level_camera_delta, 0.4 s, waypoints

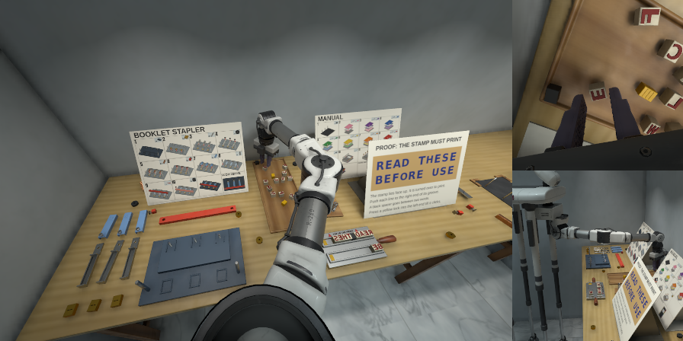R 45 568 655, 1 100 -1, 76 -1 -65, 28. Base. Camera 1421, 0 69 73, 100 0 0

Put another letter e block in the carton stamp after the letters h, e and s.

R501526500500500500500 B500500500
